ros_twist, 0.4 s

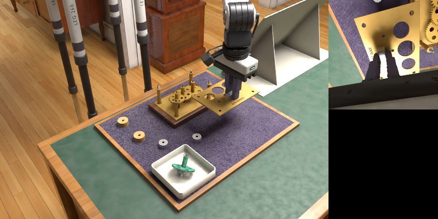R 877 6 126, 1 0 -100, -100 -8 -1, 14. Base. Camera 1427 -560 697, -66 41 -63, 56 83 -4

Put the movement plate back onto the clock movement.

twist: {linear: {x: -0.184, y: -0.078, z: 0.018}, angular: {x: 0.00, y: 0.00, z: 0.00}}
gripper: {position: 0.000}
cmd_vel: {linear: {x: 0.000, y: 0.000}, angular: {z: 0.000}}
